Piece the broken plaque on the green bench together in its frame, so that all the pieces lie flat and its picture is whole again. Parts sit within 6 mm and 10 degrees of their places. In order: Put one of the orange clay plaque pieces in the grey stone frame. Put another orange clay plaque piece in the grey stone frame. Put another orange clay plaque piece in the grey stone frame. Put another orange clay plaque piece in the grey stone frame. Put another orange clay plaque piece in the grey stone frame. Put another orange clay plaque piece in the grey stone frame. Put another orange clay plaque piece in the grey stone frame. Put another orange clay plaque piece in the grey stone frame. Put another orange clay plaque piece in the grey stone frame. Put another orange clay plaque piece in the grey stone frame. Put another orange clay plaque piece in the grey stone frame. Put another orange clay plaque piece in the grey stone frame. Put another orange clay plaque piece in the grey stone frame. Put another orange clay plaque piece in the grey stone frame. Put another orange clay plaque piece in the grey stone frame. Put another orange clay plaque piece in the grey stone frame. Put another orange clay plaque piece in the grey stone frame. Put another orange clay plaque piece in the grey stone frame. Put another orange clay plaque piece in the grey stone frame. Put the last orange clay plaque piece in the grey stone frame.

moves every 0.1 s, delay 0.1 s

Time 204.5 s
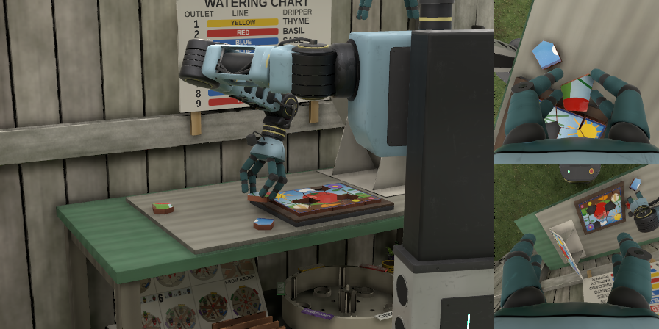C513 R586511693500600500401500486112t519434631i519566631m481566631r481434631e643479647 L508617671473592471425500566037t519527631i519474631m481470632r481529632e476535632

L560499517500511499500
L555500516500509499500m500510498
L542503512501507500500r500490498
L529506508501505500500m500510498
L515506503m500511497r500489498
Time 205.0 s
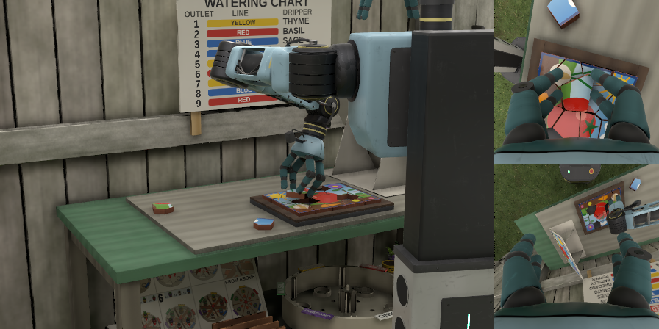C513 R586510692500600500401500486112t519434631i519566631m481566631r481434631e643480647 L532618679469592475436500576037t519527631i519474631m481470632r481529632e494537649

L506505501
L501503499m500512497r500488497
L500502499
Lm500513497
Lr500487497
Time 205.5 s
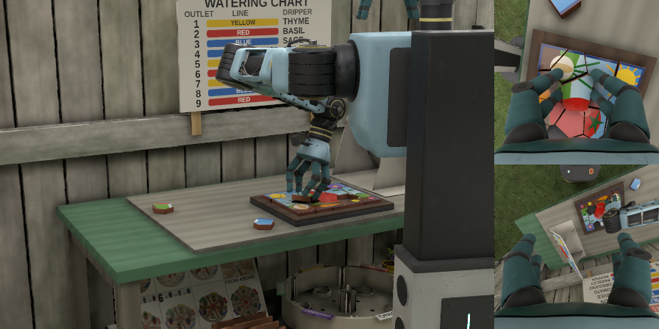C513 R586510692500600500401500486112t519434631i519566631m481566631r481434631e643480647 L534619679469592475436500577037t519527631i519474631m481471631r481529631e495538650

hold
Lm500514497r500486497
hold
Lm500515497
Lr500485496
hold
L501501499500499499500m500516496r500484496
L501503498
L501504498m500517496r500484496
L501504499500499500500
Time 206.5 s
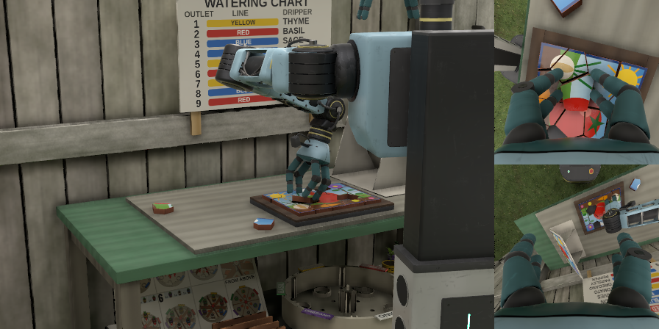C513 R586510692500600500401500486112t519434631i519566631m481566631r481434631e643480647 L534620679470592475436500577037t519527631i519474631m481471631r481529631e495539649

L501503499m500518496r500483496
L501502499
hold
Lm500519495r500482495
L500500499
Lr500481495
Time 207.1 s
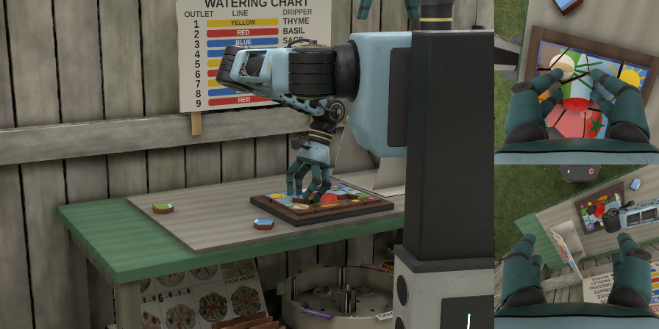C513 R586510692500600500401500486112t519434631i519566631m481566631r481434631e643480647 L534621679471592475435500576037t519527631i519474631m481471631r481529631e495539650

Lm500520495
hold
Lr500480495
Lt500506500i500493500m500514496r500487496
Lt500510500i500489500m500510497r500491497
Lm500508497r500493497
Lm500507498r500494498
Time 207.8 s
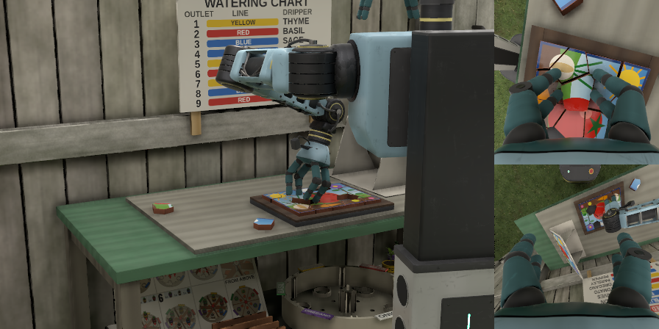C513 R586510692500600500401500486112t519434631i519566631m481566631r481434631e643480647 L534621679471592475435500576051t519534631i519467631m481471631r481529631e495539650

L501500499i500498500m500505498r500495499
Lm500504499r500496499
Lm500502499r500497499
Lm500501500r500499500
Lm500500499r500499500
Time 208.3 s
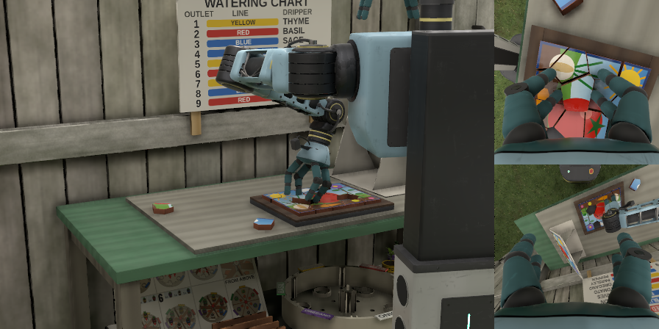C513 R586510692500600500401500486112t519434631i519566631m481566631r481434631e643480647 L534622679471592475435500576057t519537631i519463631m481470630r481530630e495539650

Lm500499500r500501500
Lm500498500r500502500
Lm500497501r500503501
L500499499m500496501r500504501
L500495499m500496501r500505501
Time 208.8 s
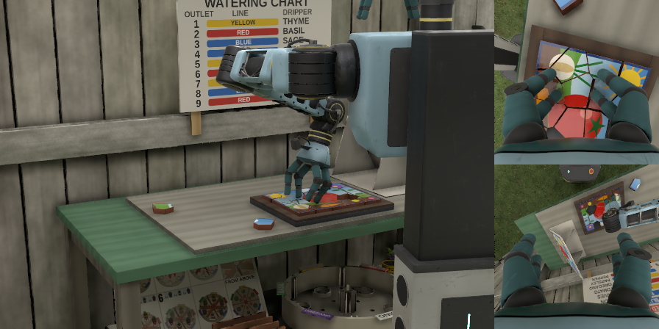C513 R586510692500600500401500486112t519434631i519566631m481566631r481434631e643480647 L534622679471592475435500576057t519537631i519463631m481467631r481532630e495539650

L498492499500501500500m500497500r500505501
L490487500500503500500m500498500
L478485500500507500500t500499500r500501500
L455488501500513500500
L434494502500519500500e466489472
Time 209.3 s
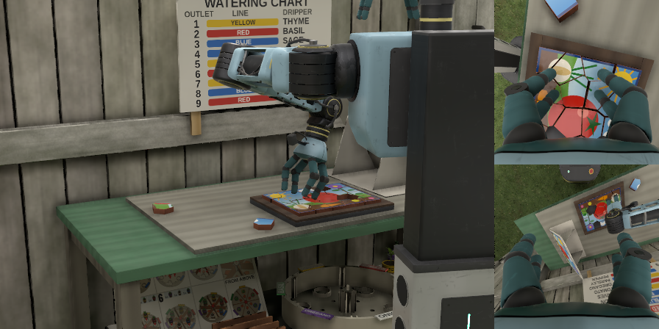C513 R586511692500600500401500486112t519434631i519566631m481566631r481434631e643480647 L529617679470592476439500579057t519537631i519463631m481464631r481536631e490536646

L420498502500522500500e463490466
L416499502500524501500e465491463
L415499502500525501500e467495460
L416499503500525501500e471495459
L416499503501525501500
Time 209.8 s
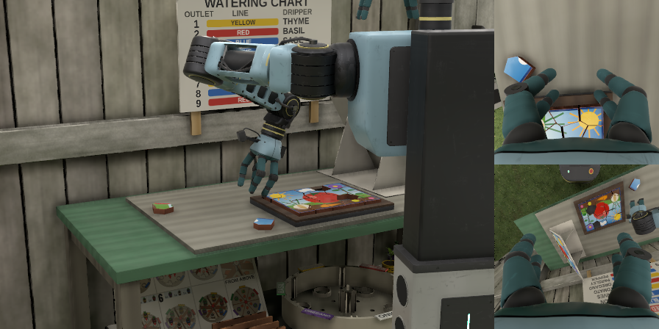C513 R586510692500600500401500486112t519434631i519566631m481566631r481434631e643479647 L495617681464593487469501595056t519536631i519463631m481464631r481536631e474533629

L416499503501525501500
L416499503501525501500
L417499503501524502500
L422503503501523502500
L430508502501521502500
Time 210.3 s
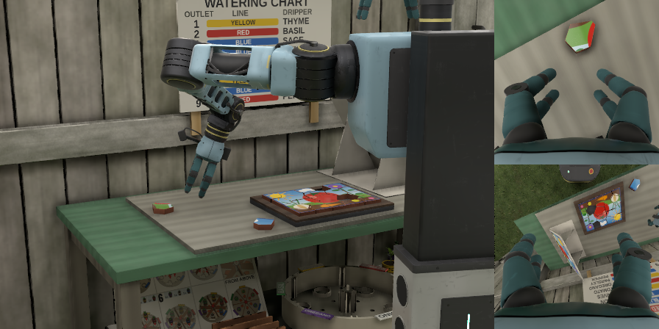C513 R586510692500600500401500486112t519434631i519566631m481566631r481434631e643480647 L459617684462593501505500600056t519536631i519463631m481464631r481536631e466534614

L446511501501516502500
L463510501501511501500
L481508500501506501500
L492506500
hold
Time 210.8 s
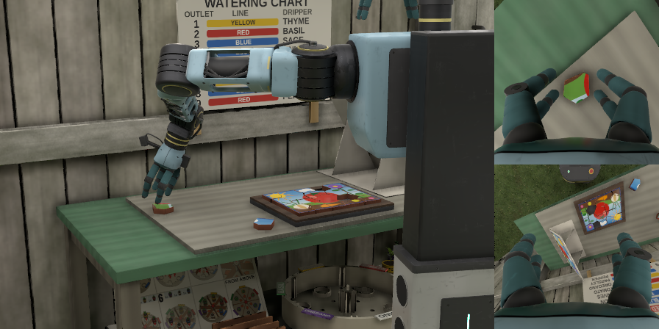C513 R586510692500600500401500486112t519434631i519566631m481566631r481434631e643480647 L440621685463592509524500597056t519536631i519463631m481464631r481536631e465536611

hold
hold
L501505500
L502510500500501500500
L502513500
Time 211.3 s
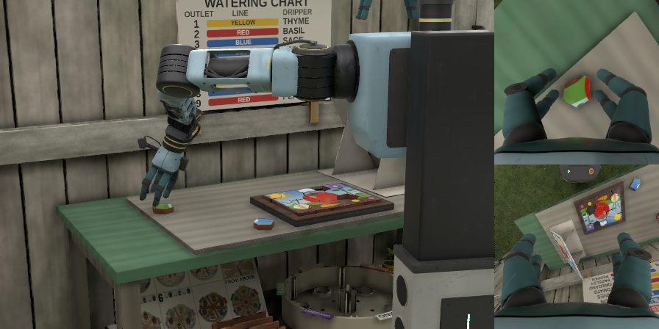C513 R586510692500600500401500486112t519434631i519566631m481566631r481434631e643480647 L439623685462592510524500597056t519536631i519463631m481464631r481536631e466536612

L502511499t500495500i500505500m500505500r500495500
L501507499
L501504499t500495500i500505500m500505500r500495500
L501502499t500496500i500505500m500505500r500495500
Li500505499m500505499r500495499
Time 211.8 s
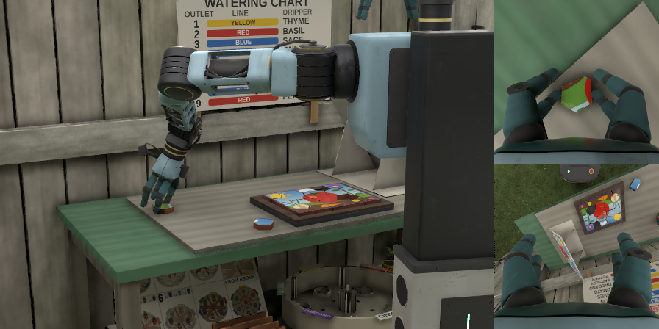C513 R586510692500600500401500486112t519434631i519566631m481566631r481434631e643480647 L440627685462592510525500597046t519531631i519468631m481468631r481532631e466538614

Lt500494499i500510498m500510498r500490498
Lt500491497i500515496m500516496r500484496
L501497499t500492498r500484496
L501494499t500504501i500494501m500502500r500498500
L501489499i500490503m500503501r500498500
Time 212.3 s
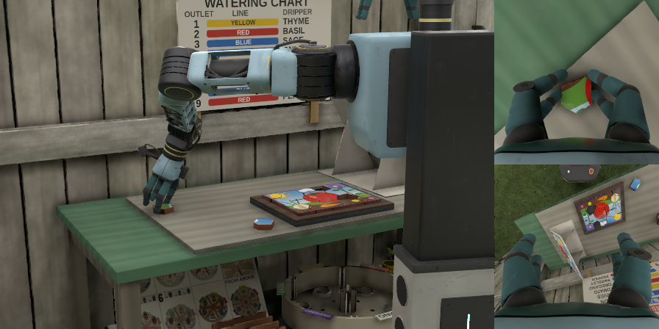C513 R586510692500600500401500486112t519434631i519566631m481566631r481434631e643480647 L440628685462592510525500597023t519522629i519482628m481470631r481530631e466538614

L503485499500499500500r500497501
L511481499500496500500r500496500
L523479500500491500500m500505499r500495499
L545479500500483500500r500494499
L565481501500476500500m500506499
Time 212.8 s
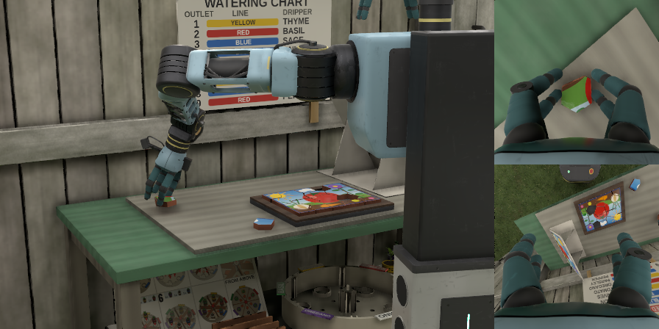C513 R586510692500600500401500486112t519434631i519566631m481566631r481434631e643480647 L444621685462592508519500598040t519528631i519472631m481469632r481531632e466536612

L578486501499470501500r500494499
L583493501499468500500m500507499r500493499
L585497501499468500500e522499545
L586499500499468500500m500508499r500492499e526500546
L586500500499468500500e530502547
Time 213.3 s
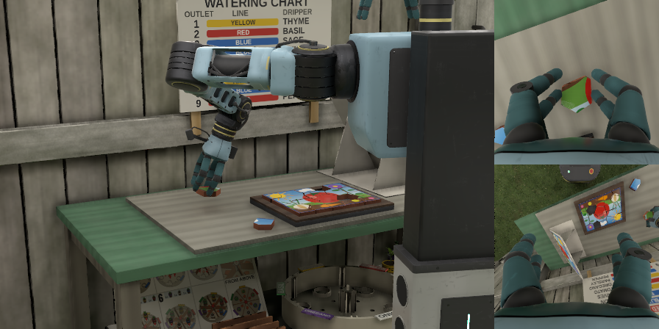C513 R586510692500600500401500486112t519434631i519566631m481566631r481434631e643480647 L473617686462592493480499598040t519528631i519472631m481469632r481531632e470535623

L586500500499467500500r500491499
L587499501500467499500m500509498r500491498
L587499501500467499500
L587499501500468499500m500510498r500490498
L587500501500468499500
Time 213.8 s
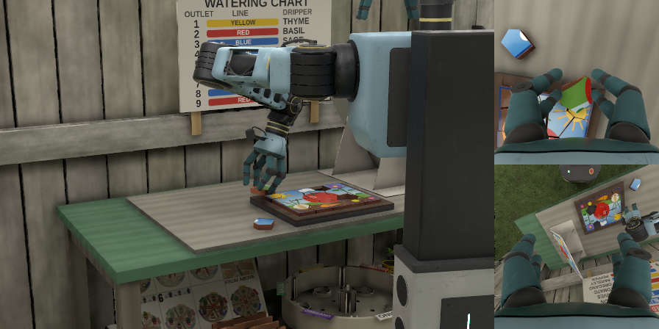C513 R586510692500600500401500486112t519434631i519566631m481566631r481434631e643480647 L513616685470592474433499574040t519528631i519472631m481470631r481530631e488538645

L588500501500468499500m500510498
L587500501500468499500m500511498r500489498e550511528
L582500501500470499500
L574500501500473499500
L557503500500479499500m500512497r500488497
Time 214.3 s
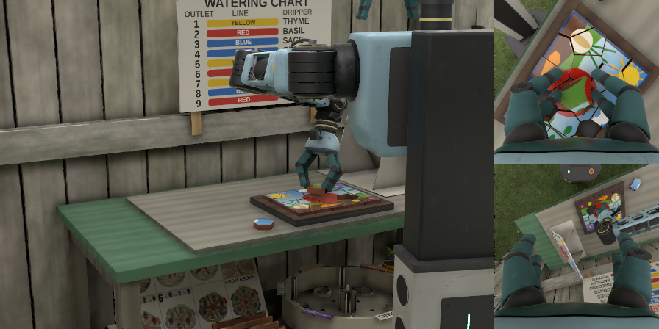C513 R586510692500600500401500486112t519434631i519566631m481566631r481434631e643479647 L546617686483592464409499541040t519528631i519472631m481470631r481530631e504542654

L539505500500485499500
L521507500m500513497
L509506499501496499500r500487497
L503504499
Lm500514497
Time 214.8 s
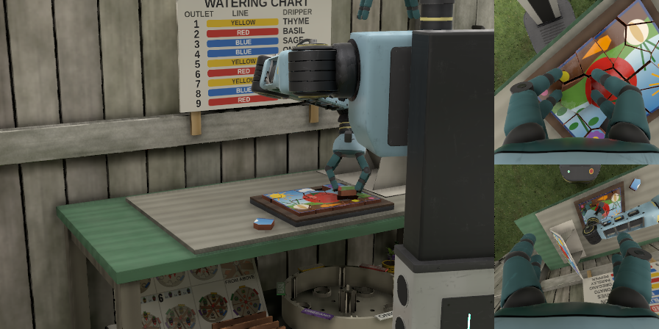C513 R586510692500600500401500486112t519434631i519566631m481566631r481434631e643479647 L563619686491592462402499521040t519528631i519472631m481470631r481530631e514545657

Lr500486497
hold
Lm500515497
Lr500485497
hold
Lm500516497
Lm500516496r500484497
hold
L500500497m500516496
L500501497m500517496r500483496
L500502497501500500500
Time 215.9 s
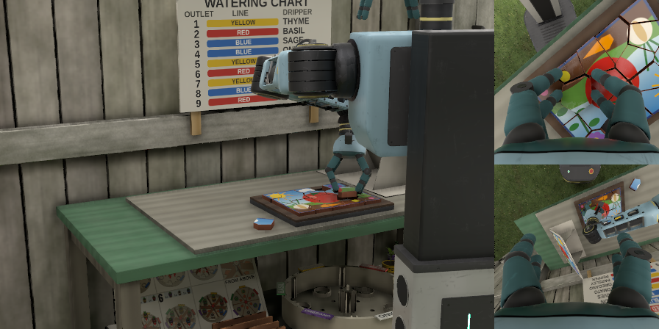C513 R586510692500600500401500486112t519434631i519566631m481566631r481434631e643479647 L563619686492592462402500520040t519528631i519472631m481470631r481530631e514545657

L500503498
L500503498r500482496
L500503499m500518496
L500503499
L500502499r500481495
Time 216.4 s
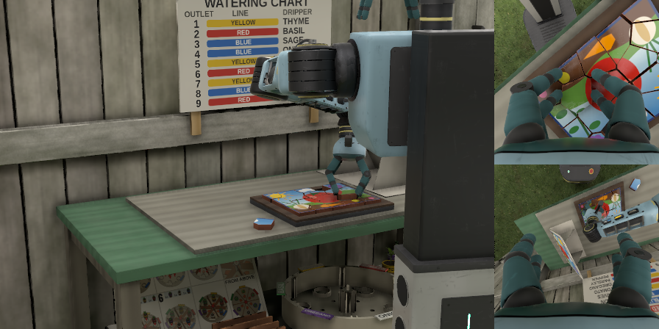C513 R586510692500600500401500486112t519434631i519566631m481566631r481434631e643479647 L563621686492592463402500520040t519528631i519472631m481470631r481530631e514546657

L500501499
hold
Lm500519495r500480495
hold
hold
Lm500520495
L500500499r500479494
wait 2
Lt500510500i500490500m500510497r500489497
Lm500508498r500491497
Lm500507498r500492497
L500500499m500506499r500494498
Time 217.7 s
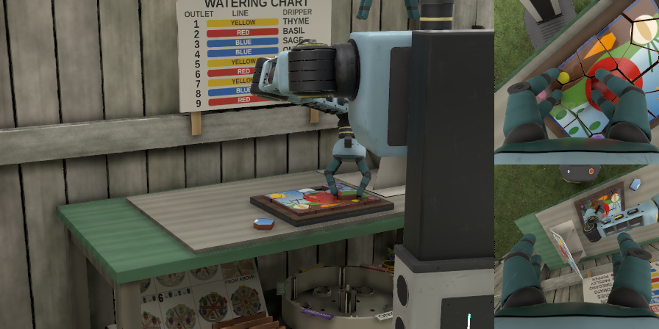C513 R586510692500600500401500486112t519434631i519566631m481566631r481434631e643479647 L563621686492592463402500520056t519537631i519465631m481470631r481530631e514546657

Li500498500m500504499r500495499
Lm500503499r500496499
Lm500501499r500498499
Lm500500499r500499500
Lm500499500r500500501
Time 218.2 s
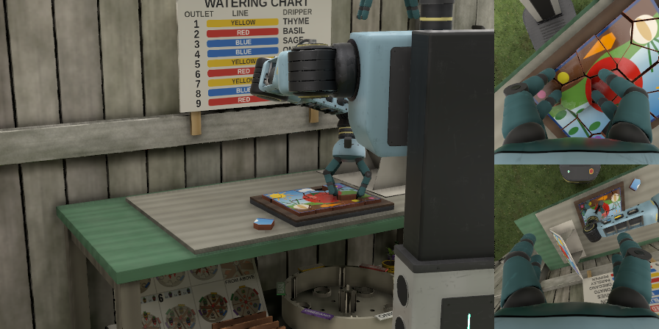C513 R586510692500600500401500486112t519434631i519566631m481566631r481434631e643479647 L563622686492592463402500520060t519538631i519462631m481469630r481531630e514546657

Lm500498501r500501501
Lm500497501r500502500
Lm500496501r500504500
Lr500505500
Lm500495500r500505500
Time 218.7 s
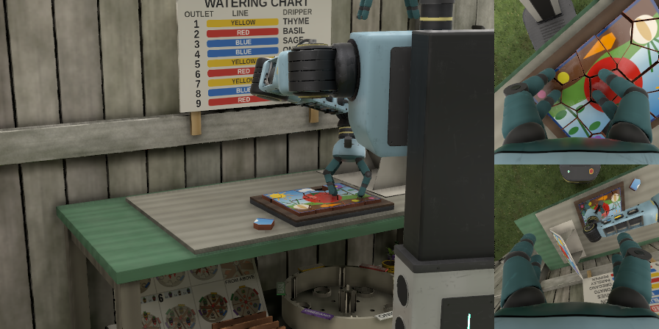C513 R586510692500600500401500486112t519434631i519566631m481566631r481434631e643479647 L563621686492592463402500520060t519538631i519462631m481466631r481534631e514546657

Lm500495500
Lm500495500
Lm500496500
hold
L500498499
L500494499
L496489496
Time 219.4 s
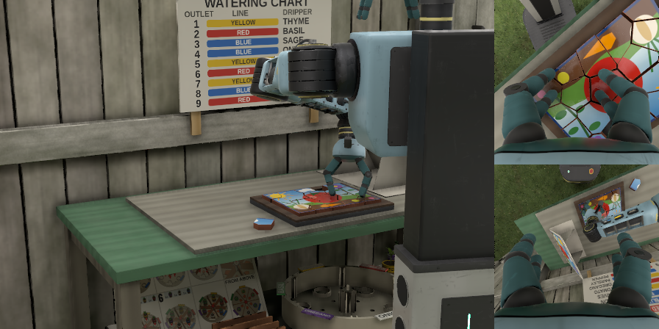C513 R586510692500600500401500486112t519434631i519566631m481566631r481434631e643479647 L563621686492592463402500521060t519538631i519462631m481461631r481538631e514546657

L490485491m500501500
L476487482t500495500i500504499m500505500r500496500
L461492471i500504499
L449496462499500500500i500504500m500505500
L443499457t500497500i500506500m500506500r500494500
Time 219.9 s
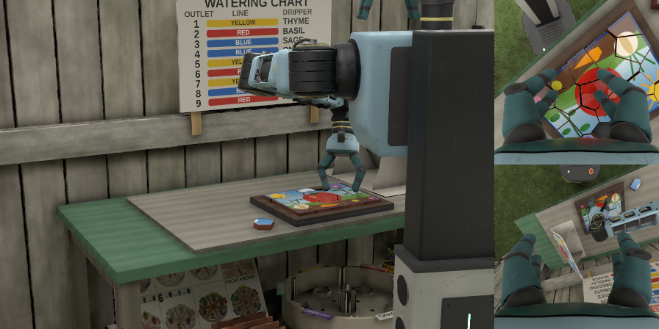C513 R586511693500600500401500486112t519434631i519566631m481566631r481434631e643479647 L556617681492593463402499521054t519535631i519465631m481463631r481536631e504543654

L441499456t500499500i500501500m500501500r500499500
L441499456m500501500
L442499456t500501500
L442500456498501501500
L444502458
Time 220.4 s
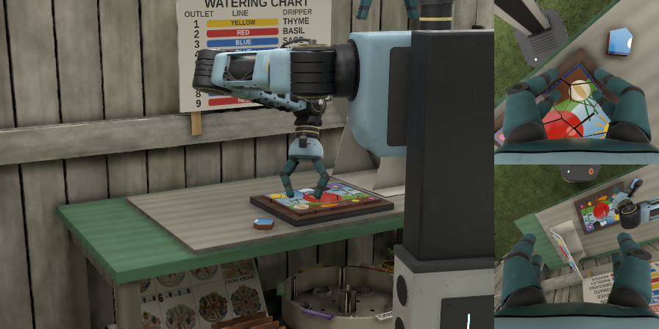C513 R586510692500600500401500486112t519434631i519566631m481566631r481434631e643479647 L531617663492593463402500521050t519533631i519467631m481467631r481533631e480540637

L448507460
L457510467
L469512476
L481511485
L492508493
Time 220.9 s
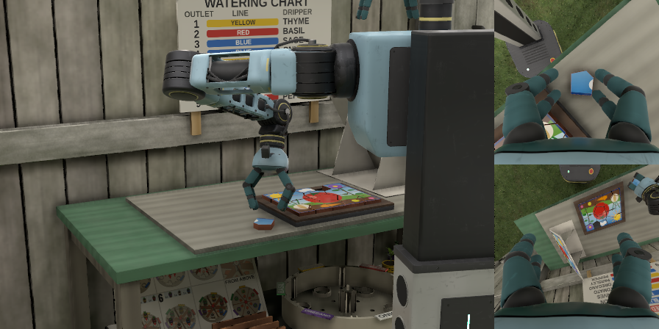C513 R586510692500600500401500486112t519434631i519566631m481566631r481434631e643479647 L509620648492592462402500521050t519533631i519467631m481467631r481533631e467539616

L498505497
L500503498500500500500
hold
hold
L501499499
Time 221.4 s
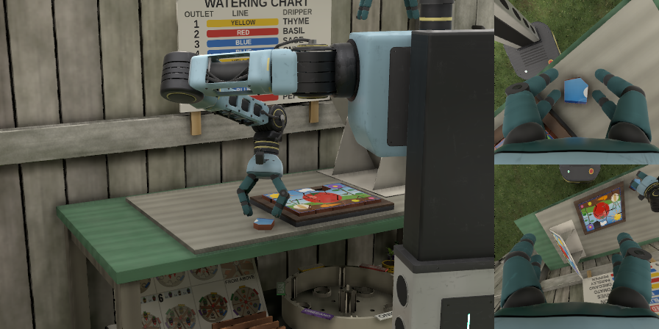C513 R586510692500600500401500486112t519434631i519566631m481566631r481434631e643479647 L507622646492592462402500521050t519533631i519467631m481467631r481533631e467540614

hold
hold
hold
L502499500
hold
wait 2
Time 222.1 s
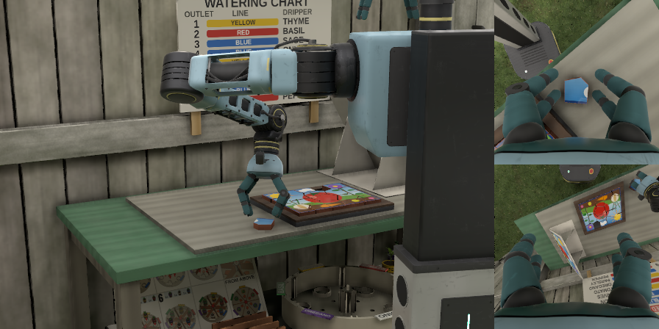C513 R586510692500600500401500486112t519434631i519566631m481566631r481434631e643479647 L507622647492592462402500521050t519533631i519467631m481467631r481533631e467540614

L501504499
L501509499
L501512499
L501512500t500495500i500505500m500505500r500495500
L502509499e502499506
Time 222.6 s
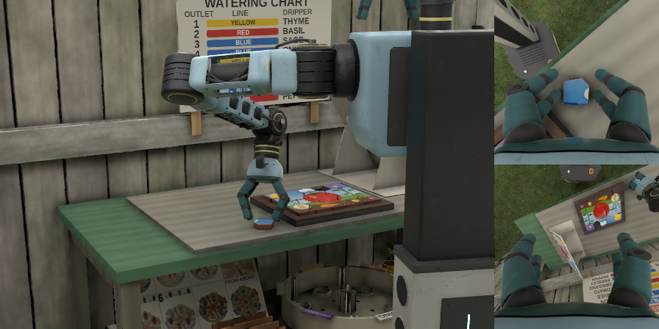C513 R586510692500600500401500486112t519434631i519566631m481566631r481434631e643479647 L507626647492592462402500521049t519532631i519467631m481468631r481533631e467541616

L501505499t500495500m500505500e502499505
Lt500496500i500505500m500505500r500496500
L501500499t500499500i500502500m500503500r500497500
Lt500496499i500507499m500508499r500492499
Lt500493498i500512497m500514497r500486497
L501498500t500491498i500514496m500516496r500483496
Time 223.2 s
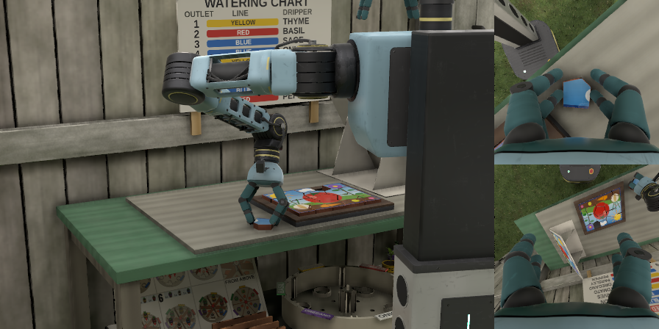C513 R586510692500600500401500486112t519434631i519566631m481566631r481434631e643480647 L507627647492592462402500521034t519525630i519475630m481472631r481528631e467541617

L501495499i500510497r500484496
L501490499t500505502i500492503m500502500r500497500
L502485500m500503500
L507481507500497500500r500496500
L513480517500493500500i500496501m500505500r500495500
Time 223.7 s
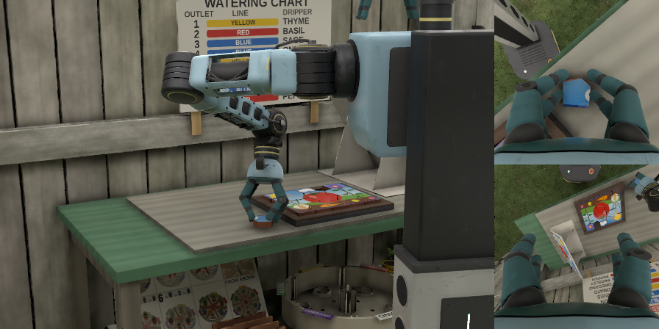C513 R586510692500600500401500486112t519434631i519566631m481566631r481434631e643480647 L508624647492592462402500521031t519524631i519477631m481471632r481529631e467540616

L525480536500487500500m500506499r500494500
L535482552500482500500
L542487562500478500500m500507499r500493499
L545493566500476500500
L546497566500476500500m500508498r500492498
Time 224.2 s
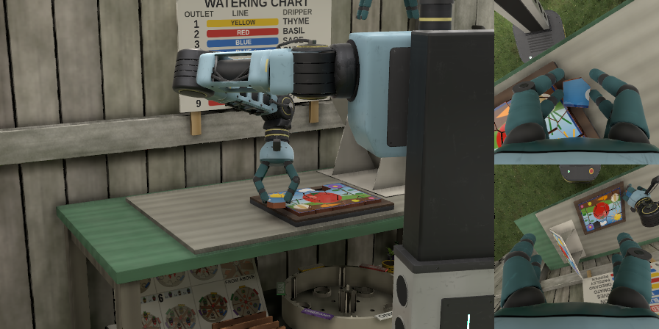C513 R586510692500600500401500486112t519434631i519566631m481566631r481434631e643480647 L518617663499592461400500502034t519526631i519475631m481472632r481528632e474539629

L546499566501476500500
L546499566502476500500m500509498r500491498
L546499566502476500500
L543500562502477500500r500490498
L539501556502480500500m500510498
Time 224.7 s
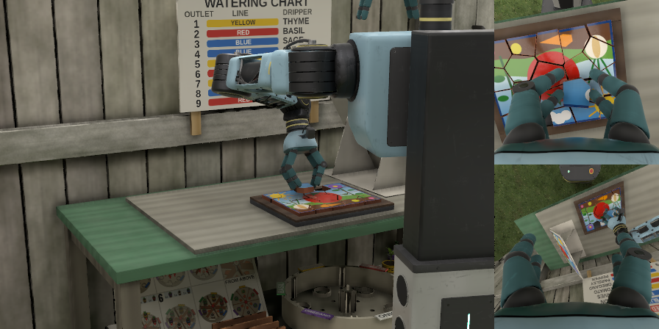C513 R586510692500600500401501486112t519434631i519566631m481566631r481434631e643479647 L540616694514591462407499463034t519526631i519475631m481472632r481528632e500544652

L529503542502485500500r500489497
L520506528502489500500m500511497
L510507514r500488497
L504507505m500512497r500488497
L500504501
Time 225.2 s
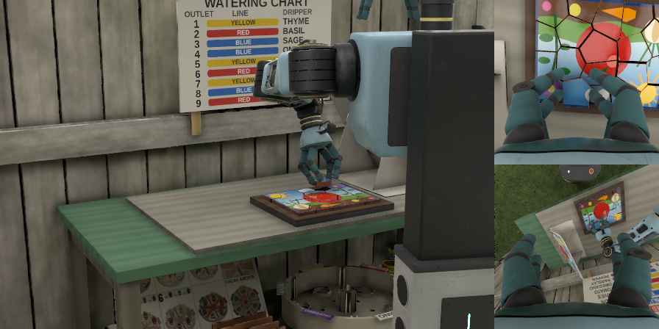C513 R586510693500600500401500486112t519434631i519566631m481566631r481434631e643479647 L550618709521592466415500447034t519526631i519475631m481472631r481528632e516548657

Lm500513497r500487497
hold
Lm500514497r500487496
Lr500486496
Lm500514496
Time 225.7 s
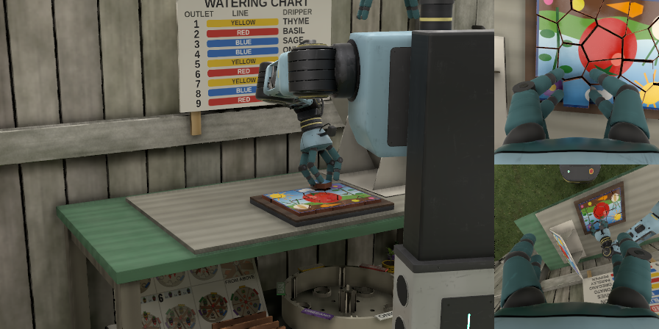C513 R586510692500600500401500486112t519434631i519566631m481566631r481434631e643479647 L550619710521592467415500447034t519526631i519475631m481472631r481527631e517548657

Lm500515496r500486496
Lr500485496
Lm500516496
Lr500484496
hold
L500499498m500517496
L500499497r500483496
Lm500518495r500483495
hold
L500499498r500482495
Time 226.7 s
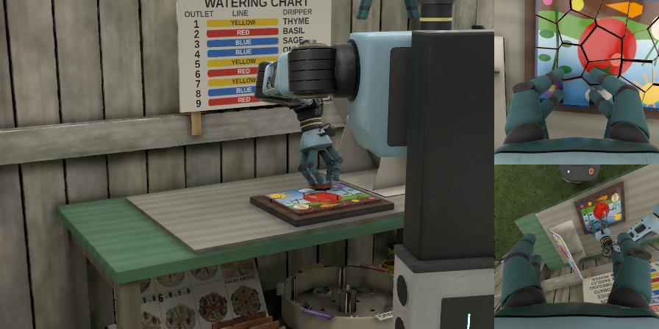C513 R586510692500600500401500486112t519434631i519566631m481566631r481434631e643479647 L550619709521592467415500447034t519526631i519475631m481472631r481527631e516548657

Lm500519495
Lr500481495
L500500498m500520495
L500502498500501501500
L500504499r500480495
L501504499m500520494
L500503499501500501500m500521494r500479494
L500503498
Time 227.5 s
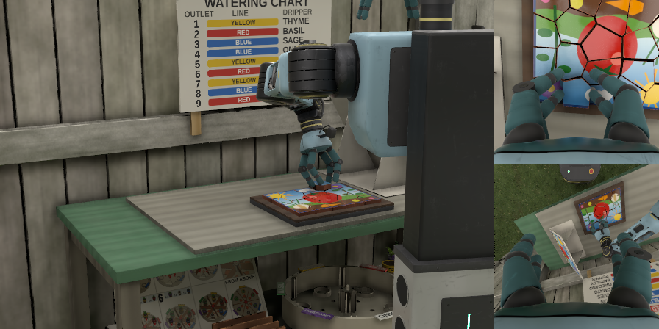C513 R586510692500600500401500486112t519434631i519566631m481566631r481434631e643479647 L550621710520592466415499447034t519526631i519475631m481473631r481527631e517549657

hold
Lr500478494
Lm500522493r500478493
hold
Lm500523493r500477493
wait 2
Lt500510500i500490500m500513495r500487495
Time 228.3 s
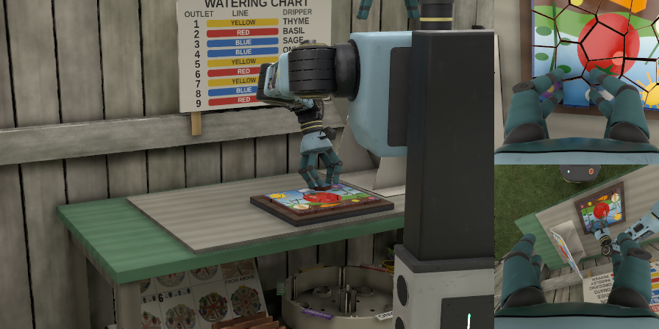C513 R586510692500600500401500486112t519434631i519566631m481566631r481434631e643479647 L550621709520592467415499447034t519526631i519475631m481473631r481527631e517549657

Lm500512496r500488496
Lm500510496r500490496
Lm500509497r500491497
Lm500507497r500492497
Lm500506498r500494498
Li500499500m500505499r500495499
Lm500504499r500496499
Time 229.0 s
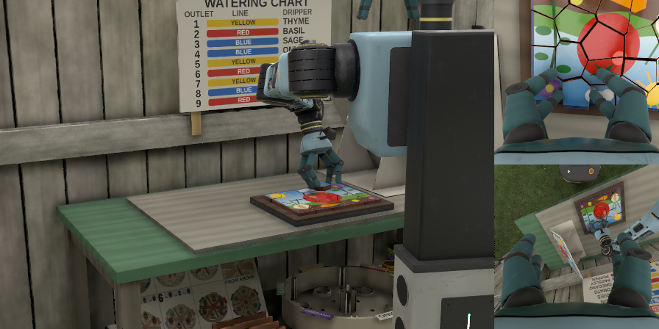C513 R586510692500600500401500486112t519434631i519566631m481566631r481434631e643479647 L550621709519592467415499447054t519535631i519465631m481471630r481528630e517549657

Lm500502500r500498500
Lm500501500r500499500
Lm500500501r500501500
Lm500499500r500501500
Lm500498500r500502500
Lm500496500r500504501
L500498498m500495501r500505501
L500494498
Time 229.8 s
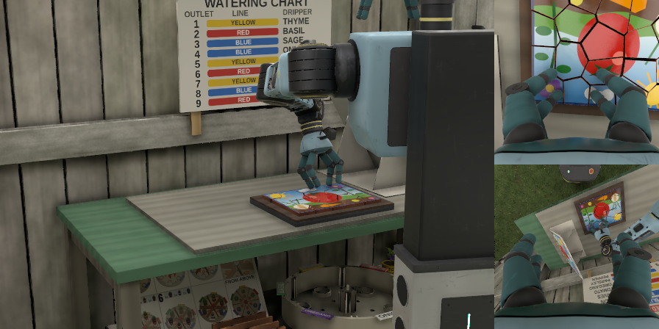C513 R586510692500600500401500486112t519434631i519566631m481566631r481434631e643479647 L550621709519592467415499447054t519535631i519465631m481468630r481532631e517549657

L497489496
L490483492r500502500
L478480486t500511500i500488500m500488500r500513500
L465479479499500499500t500513500i500487500m500486500r500514500
L462475477r500511500
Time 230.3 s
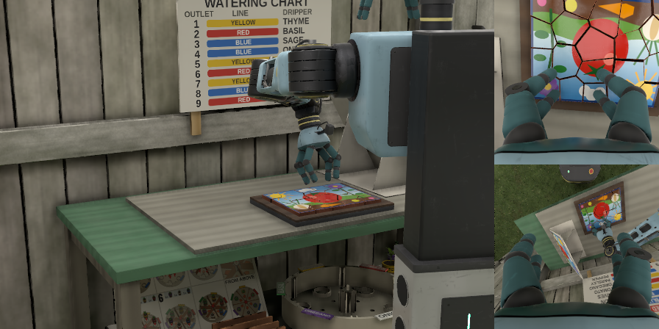C513 R586511693500600500401500486112t519434631i519566631m481566631r481434631e643479647 L547617708519593468415499447059t519538631i519463631m481463631r481537631e510546656

L469467480e464481484
L481461487e477477488
L491459493
L498466497
L500479498
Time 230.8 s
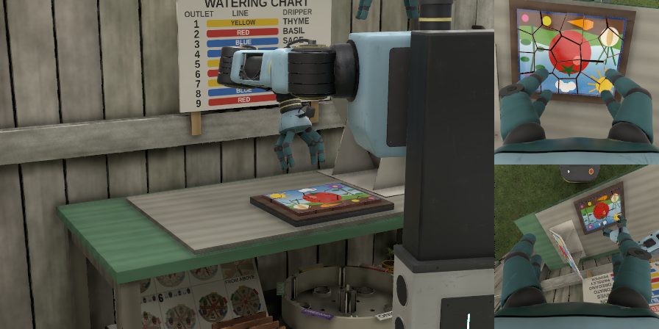C513 R586510692500600500401500486112t519434631i519566631m481566631r481434631e643479647 L535602701520592467415500447079t519548631i519452631m481452631r481548631e494536649

hold
hold
L501499499
hold
hold
